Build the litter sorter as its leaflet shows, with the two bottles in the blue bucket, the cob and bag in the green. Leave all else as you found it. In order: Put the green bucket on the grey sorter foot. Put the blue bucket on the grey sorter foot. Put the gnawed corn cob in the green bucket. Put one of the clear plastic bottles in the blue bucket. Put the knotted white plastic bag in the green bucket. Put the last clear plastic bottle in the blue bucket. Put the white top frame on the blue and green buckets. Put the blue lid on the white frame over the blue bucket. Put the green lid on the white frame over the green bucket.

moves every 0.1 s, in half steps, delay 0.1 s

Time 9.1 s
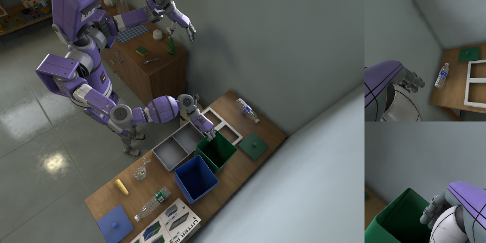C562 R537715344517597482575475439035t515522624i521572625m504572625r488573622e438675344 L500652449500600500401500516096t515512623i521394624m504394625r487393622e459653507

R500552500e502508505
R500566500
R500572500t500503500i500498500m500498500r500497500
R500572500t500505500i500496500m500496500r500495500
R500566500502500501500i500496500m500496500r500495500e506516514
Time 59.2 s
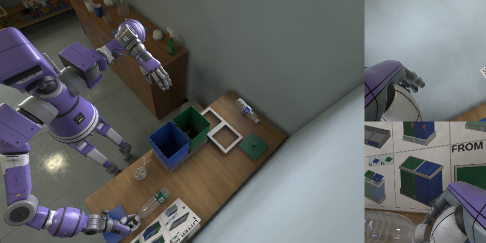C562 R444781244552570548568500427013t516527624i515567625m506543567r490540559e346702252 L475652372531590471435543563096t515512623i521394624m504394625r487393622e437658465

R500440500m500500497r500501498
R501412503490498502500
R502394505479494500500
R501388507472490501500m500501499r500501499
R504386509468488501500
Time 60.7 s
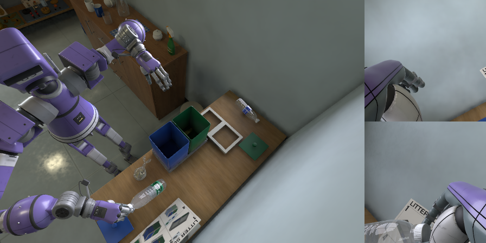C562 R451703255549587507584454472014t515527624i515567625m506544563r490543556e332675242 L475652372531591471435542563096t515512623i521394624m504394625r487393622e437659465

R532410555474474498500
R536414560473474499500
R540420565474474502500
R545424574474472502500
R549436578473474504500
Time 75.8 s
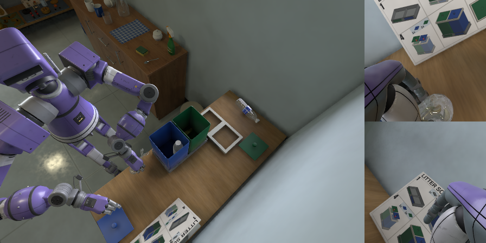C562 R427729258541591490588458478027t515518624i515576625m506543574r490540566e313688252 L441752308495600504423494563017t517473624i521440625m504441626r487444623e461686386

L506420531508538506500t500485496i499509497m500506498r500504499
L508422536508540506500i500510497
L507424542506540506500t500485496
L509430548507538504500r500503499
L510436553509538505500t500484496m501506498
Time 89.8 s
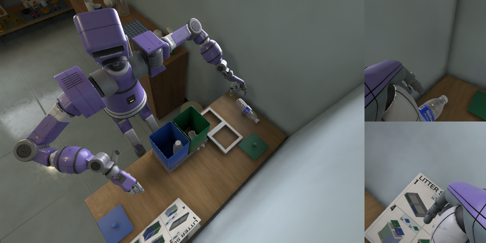C562 R453729277535591477575458450027t515518624i515576625m506543574r490540566e343688309 L600743431517577439401513488055t515501625i515406626m506456575r490460567e516665486

L541556529494460490500
L540554528496462491500
L540552526496462491500e542538438
L540546523496464491500
L524534515498476495500
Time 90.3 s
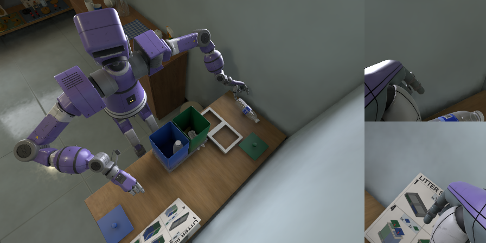C562 R453729277535591477575458450027t515518624i515576625m506543574r490540566e343688309 L612756439544571445412519456055t515501625i515406626m506456575r490460567e529670472

L512512504
hold
hold
hold
hold
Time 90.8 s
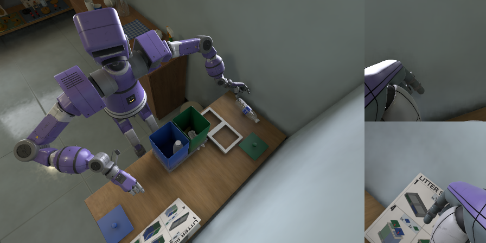C562 R453729277535591477575458450027t515518624i515576625m506543574r490540566e343688309 L615760442551569449418521446055t515501625i515406626m506456575r490460567e531674467

L499502497
L500502496
hold
hold
hold
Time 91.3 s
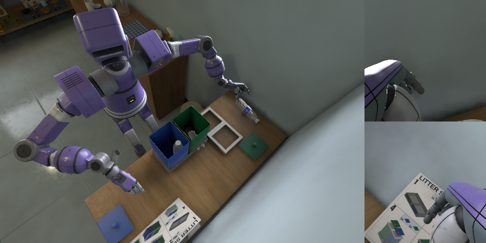C562 R453729277535591477575458450027t515518624i515576625m506543574r490540566e343688309 L615761441551569449418521446055t515501625i515406626m506456575r490460567e531674467

L501516503493500510500
L502532505487500520500
L501544507485500524500
L501550507487498520500
L500556504492498514500
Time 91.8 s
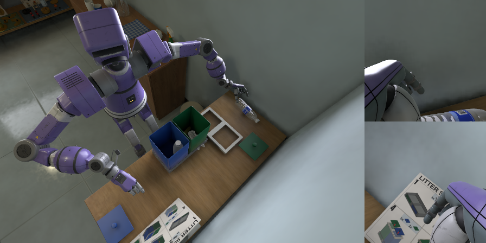C562 R453729277535591477575458450027t515518624i515576625m506543574r490540566e343688309 L615768442542570442416505445055t515501625i515406626m506456575r490460567e532676465

L501556503
L500548500
L500538500
L500520500
L500506500
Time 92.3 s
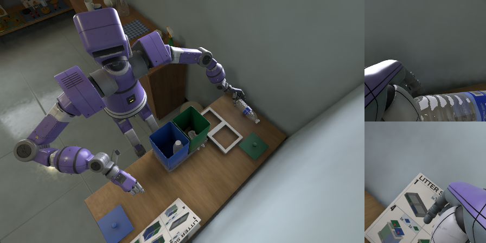C562 R453729277535591477575458450027t515518624i515576625m506543574r490540566e343688309 L615780442539571441417500445055t515501625i515406626m506456575r490460567e532688457

hold
L500500500500500500500t500498500i500502500
Lt500496500i500504500
Lt500496500i500504500
Lt500496500i500504500
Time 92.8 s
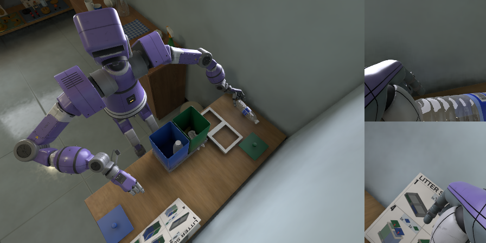C562 R453729277535591477575458450027t515518624i515576625m506543574r490540566e343688309 L615781442539571441417500445050t515498625i515409626m506456575r490460567e532689456

Lt500496500i500504500
Lt500496500i500504500
Lt500496500i500504500
Lt500496500i500504500
Lt500496500i500504500
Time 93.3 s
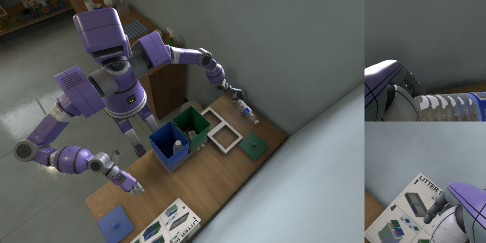C562 R453729277535591477575458450027t515518624i515576625m506543574r490540566e343688309 L615781442539571441417500445042t515492625i515415626m506456575r490460567e532689456

Lt500497500i500504500
Lt500497500i500505500
Lt500497500
Lt500495500i500505500m500500499r500500499
Lt501483498i501516498m500500497r500500497
Lt502473495i502526494
Lt502472495i503527494m500500497r500500497
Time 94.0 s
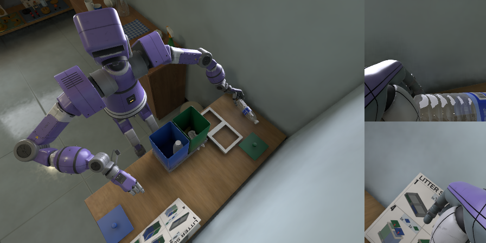C562 R453729277535591477575458450027t515518624i515576625m506543574r490540566e343688309 L615781442539571441417500445034t515488624i515421626m506456573r490460565e532689456

Lt502469493i503530492m500500497r500500497
Li503529493m500500497r500500497
Lm500500497r500500497
Lm500500497r500499497
hold
Lm500500497r500499497
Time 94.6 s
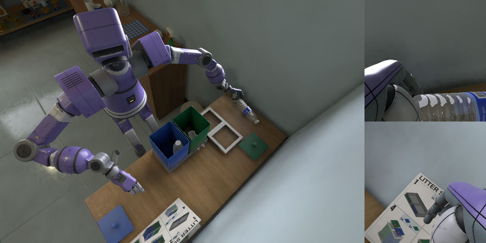C562 R453729277535591477575458450027t515518624i515576625m506543574r490540566e343688309 L615781442539571441417500445031t515485624i514422625m506456567r490459559e532689456

hold
L501500503m500500497r500499498
hold
hold
L500500500t501471494m500499499r500499500
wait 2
L502470501
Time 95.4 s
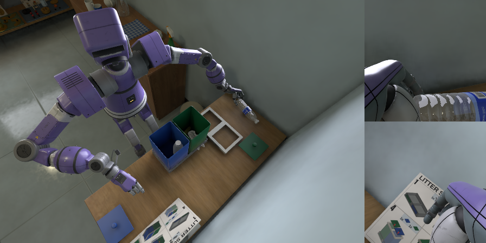C562 R453729277535591477575458450027t515518624i515576625m506543574r490540566e343688309 L615781442539571441417500445032t515485624i514422625m506455563r490457556e532689456

L502442496
L499438468498508499500
L495454434495518497500
L494470409493524496500
L493476394492528494500e509496482
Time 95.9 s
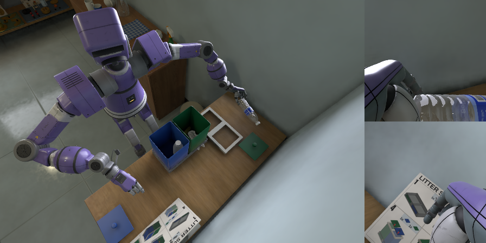C562 R453729277535591477575458450027t515518624i515576625m506543574r490540566e343688309 L615769433535569437413500452032t514485624i514422625m506455563r490457556e533679462

L489478390490528493500e512500477
L487474389490528493500
L484474394492528494500
L483466396491530491500
L479464396490530488500
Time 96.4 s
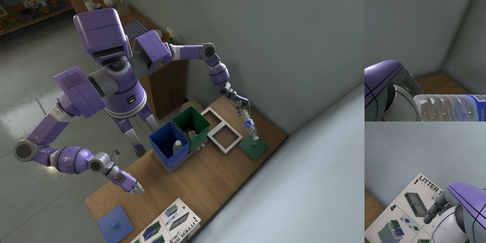C562 R453729277535591477575458450027t515518624i515576625m506543574r490540566e343688309 L612762404522562425403504475032t514485624i514422625m506455563r490457556e535679458

L477460399490528488500
L474456400490528488500
L472454404490530488500e510494476
L468450403490530488500e512492473
L466448407490530485500
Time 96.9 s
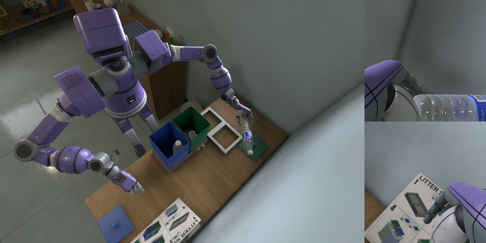C562 R453729277535591477575458450027t515518624i515576625m506543574r490540566e343688309 L604750376506554416401514502032t514485624i514422625m506455563r490457556e537678452

L463444412490528485500
L458442412491530484500
L457440416489530483500
L455438419489530483500
L452438424489530483500e509484475
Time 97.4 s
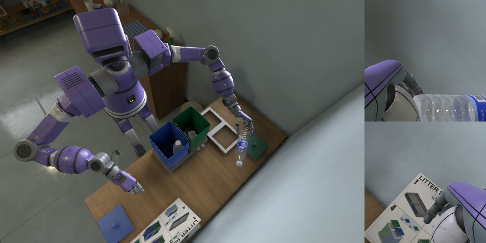C562 R453729277535591477575458450027t515518624i515576625m506543574r490540566e343688309 L593734352491547412408530526032t514486624i514422625m506455563r490457556e539676447

L447434429490530481500e509480475
L443434433490530481500e507482479
L442432435488530480500e505484478
L439432440489530478500e506484476
L436430446487530477500e505480478
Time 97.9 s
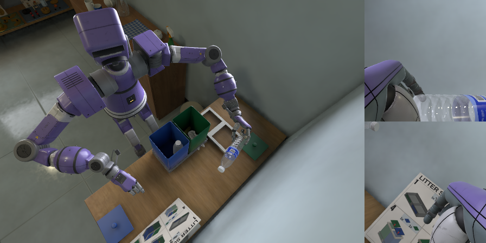C562 R453729277535591477575458450027t515518624i515576625m506543574r490540566e343688309 L578716333474542413426549545032t514486624i514422625m506455563r490457556e542672440

L435434452487528477500e505480478
L431436454488528476500
L431432459488530476500
L430436465488530476500
L427438470488530476500
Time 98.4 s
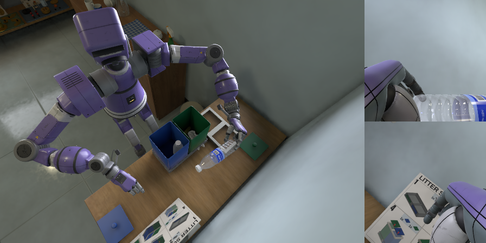C562 R453729277535591477575458450027t515518624i515576625m506543574r490540566e343688309 L560698321461541417453568556032t514486624i514422625m506455563r490457556e543667435

L429442476489528474500
L432444479489526474500
L430446483489528474500
L429450489489528474500e500468482
L431456493489526474500e500468484
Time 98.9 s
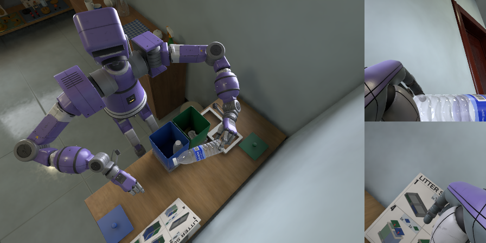C562 R453729277535591477575458450027t515518624i515576625m506543574r490540566e343688309 L540683315451544425486581556032t514486624i514422625m506455563r490457556e543660431

L431456497487526473500e499470486
L432458500489526474500
L433462503489526474500
L435466506488524471500
L436468509488524471500
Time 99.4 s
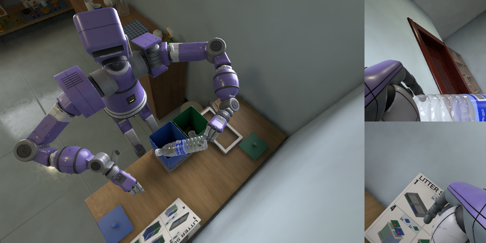C562 R453729277535591477575458450027t515518624i515576625m506543574r490540566e343688309 L522673315446550432520586547032t514486624i514422625m506455563r490457556e543652427

L438470510488524471500
L442476512488524471500
L444478516489524469500
L445482518491524470500
L447484519491522470500
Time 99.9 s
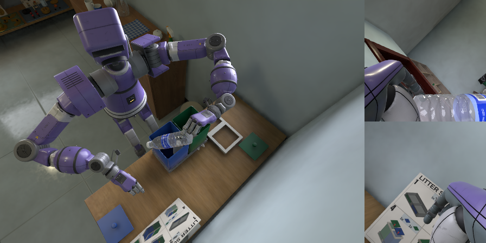C562 R453729277535591477575458450027t515518624i515576625m506543574r490540566e343688309 L506666319448558438553579530032t514486624i514422625m506455563r490457556e542645425

L450488521489522469500e490464493
L455490521488522471500
L456492522489522469500
L458494523489522469500
L460496524490522468500
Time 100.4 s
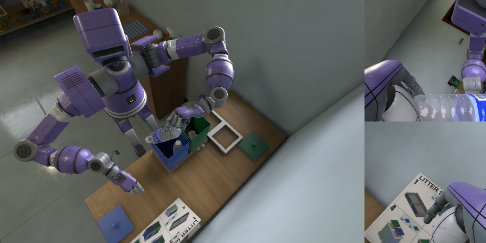C562 R453729277535591477575458450027t515518624i515576625m506543574r490540566e343688309 L493664324454567442577562510032t514486624i514422625m506455563r490457556e539636424

L464498524490520468500
L470500522490520468500
L473504522489520469500
L474504523489520469500
L477504522490518468500
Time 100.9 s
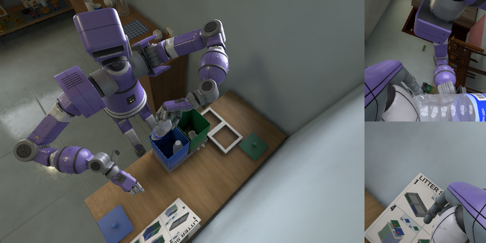C562 R453729277535591477575458450027t515518624i515576625m506543574r490540566e343688309 L485664330464574443592537489032t514486624i514422625m506455563r490457556e536628424

L479506523489518465500e478460502
L482506522488518467500
L486506522488518467500
L491508518492516468500e494490503
L494502511495510479500e497496501
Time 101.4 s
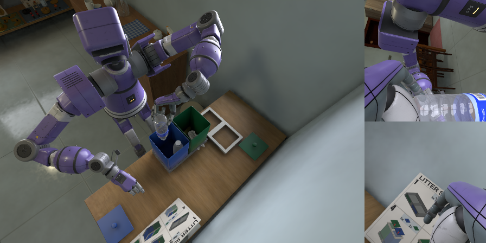C562 R453729277535591477575458450027t515518624i515576625m506543574r490540566e343689309 L481666336478577440596505471032t514486624i514422625m506455563r490457556e532620425

hold
hold
hold
hold
hold
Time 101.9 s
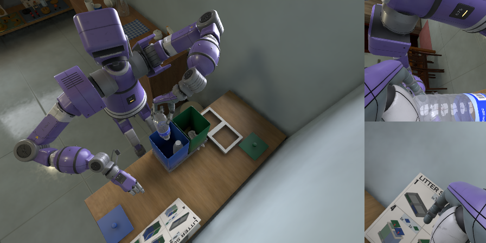C562 R453729277535591477575458450027t515518624i515576625m506543574r490540566e343688309 L480666337481577440595499468032t514486624i514422625m506455563r490457556e531619425

L497500505502488508500
L494500511507474517500e509514530
L491502513509468521500e513522534
L491512513508470520500
L493546510506478514500
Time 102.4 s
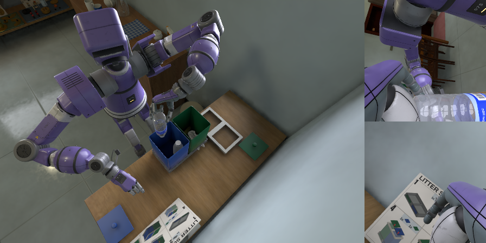C562 R453729277535591477575458450027t515518624i515576625m506543574r490540566e343688309 L479667339483578440598511486032t514486624i514422625m506455563r490457556e533622430

L497576505502488508500
L500594500
L500598500
L500598500500500500500
L499600502
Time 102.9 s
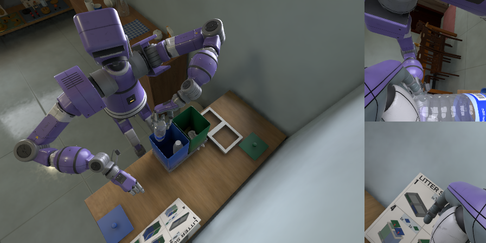C562 R453729277535591477575458450027t515518624i515576625m506543574r490540566e343688309 L478689340483578440598517495032t514486624i514422625m506455563r490457556e537631430

L500596500
L502600501
L502600501
L499598502
L499588502
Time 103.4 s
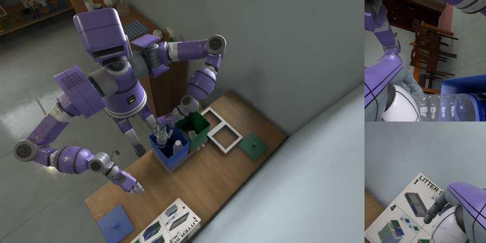C562 R453729277535591477575458450027t515518624i515576625m506543574r490540566e343688309 L478715340483578440598517494032t514486624i514422625m506455563r490457556e542645423

L500574500
L500560500
L500546500
L500526500
hold
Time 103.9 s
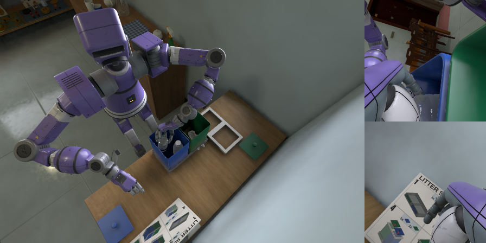C562 R453729277535591477575458450027t515518624i515576625m506543574r490540566e343688309 L478732340483578440598517495032t514486624i514422625m506455563r490457556e543658419

hold
hold
L502500501t500485498i502515498
L502496501t500501500i500501500
L502468501i500499500
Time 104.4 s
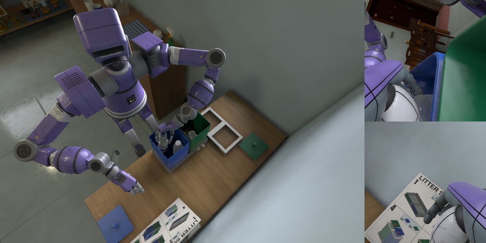C562 R453729277535591477575458450027t515518624i515576625m506543574r490540566e343688309 L478732340483578440598517495033t514486624i514422625m506455563r490457556e543659418

L499436502t501501500i500499500
L499422502i500499500
L499426502t500501500i500498500
L500452500t500507500i500492500m500501504r500502504
Lt501512500i501487500m500501506r500501505
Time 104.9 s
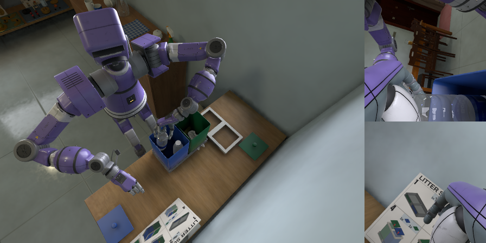C562 R453729277535591477575458450027t515518624i515576625m506543574r490540566e343688309 L478716340484578440599516495038t514490625i514418625m506455563r490457556e542648422

Lt501508500i501492500m500500506r500501505
Lt501503500m500500506r500501505
Lt500499500i500501500m500500505r500501504
Lm500500504r500501503
Lt500501500i501498500m500500508r500501504
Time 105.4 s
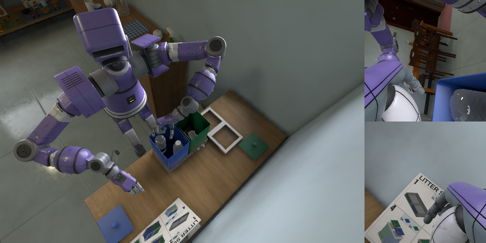C562 R453729277535591477575458450027t515518624i515576625m506543574r490540566e343688309 L478715340483578440598517495051t515499625i515408625m506456572r490459564e542647422

Lt500506500i503492500m499497525r500504517
Lt500511499i505491500m498473545r498484544
Lt500511498i505490499m498449541r497452552
Li503494499m499449523r498439535
Lt500504499m500469505r500456510
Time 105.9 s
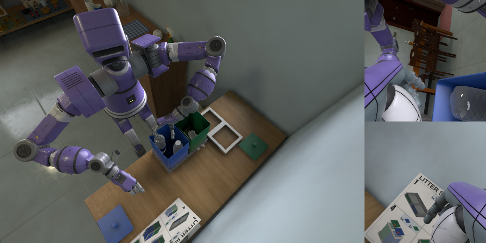C562 R453729277535591477575458450027t515518624i515576625m506543574r490540566e343688309 L478715340484578440598517495087t515510623i521396625m504419624r488430620e542647422

Lm500483500r500480499
Lr500489498
hold
L498496495499498502500t500492502i500502501m500504500r500502499
L497482476494492511500t500486502i500508501m500510500r500511500
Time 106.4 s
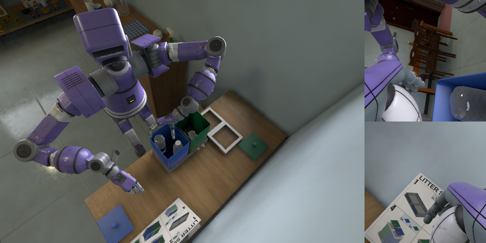C562 R453729277535591477575458450027t515518624i515576625m506543574r490540566e343688309 L478715340483578440598517495096t515512623i521395624m504394625r488394622e542647422

L494466456488484518500t500484501i500511501m500512500r500512500
L497454446486476522500t500488500i500512500m500512500r500512500
L503448443487474525500t500491500i500511500m500512500r500511500
L511446445487472525500t500495500i500510500m500505500r500505500
L518448449490470524500t500497500i500504500m500505500r500504500
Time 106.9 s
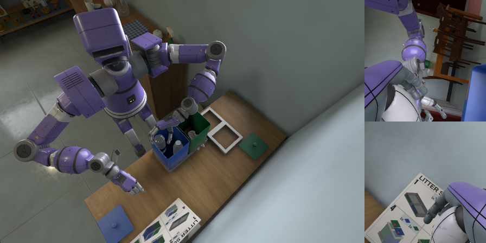C562 R453729277535591477575458450027t515518624i515576625m506543574r490540566e343688309 L478704327482569430593534510064t515492625i521412626m504413625r488414621e543653423

L525452452490470522500i500499500m500501500
L533456454492470523500t500493500i500502500m500503500
L541462461493470521500t500499500i500502500
L550468466496468520500t500496500i500503500m500502500
L556472471499466520500t500503500i500501500
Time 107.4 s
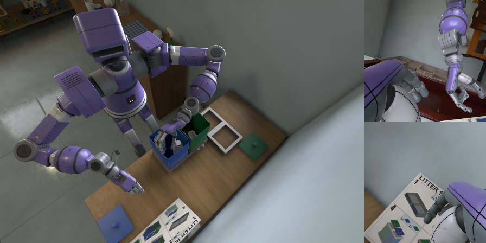C562 R453729277535591477575458450027t515518624i515576625m506543574r490540566e343688309 L487692315490561421579553531056t515487625i521416626m504416625r488416621e544661424

L558478476500466518500
L562486481501466519500
L566492487504468518500
L571498495507468517500
L573502498507466517500
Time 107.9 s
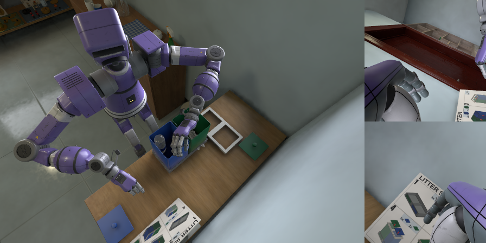C562 R453729277535591477575458450027t515518624i515576625m506543574r490540566e343688309 L505688310504562422555564554058t515490625i521417626m504417625r488416621e544664428

L572510505508466515500
L573516512509468516500
L576522518512468516500
L577530525514468516500
L575536533514468516500
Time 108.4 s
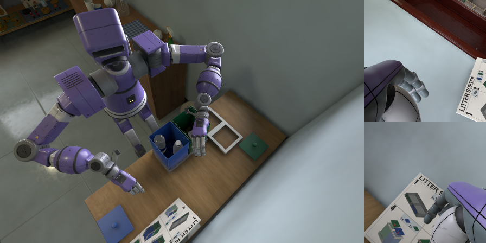C562 R453729277535591477575458450027t515518624i515576625m506543574r490540566e343688309 L525692313516570431526564572058t515490625i521417626m504417625r488416621e543664435

L574540539517468516500
L570546547518470514500
L566548551518470514500
L564556559518470517500
L559556563518474517500e491490534
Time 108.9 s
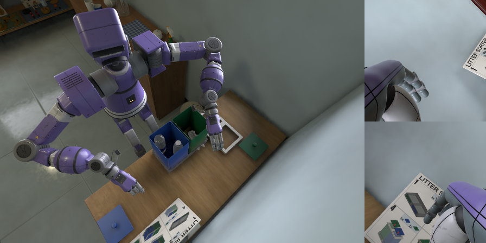C562 R453729277535591477575458450027t515518624i515576625m506543574r490540566e343688309 L544704326522582448495554584058t515490625i521417626m504417625r488416621e542664444

L556562569521474516500
L551560570521474516500
L545564574521476516500
L541562576520478513500
L537564576518480512500
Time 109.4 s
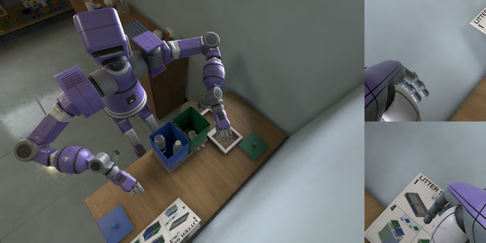C562 R453729277535591477575458450027t515518624i515576625m506543574r490540566e343688309 L557721346518593468468536588058t515490625i521417626m504417625r488416621e539663454

L532566576518480514500
L527568578518482514500
L522572578518482514500
L518572573518484514500
L516578572516486513500
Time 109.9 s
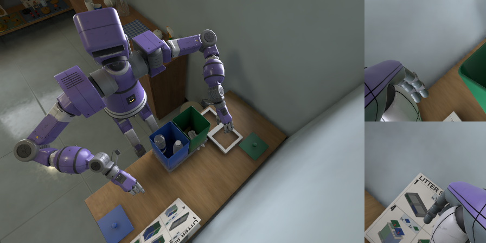C562 R453729277535591477575458450027t515518624i515576625m506543574r490540566e343688309 L564740368510599486449517584058t515490625i521417626m504417625r488416621e535665462

L514582567515486510500
L510588562513488509500
L507590551511490508500e507514483
L505586541508492506500e510516478
L502552522504496505500
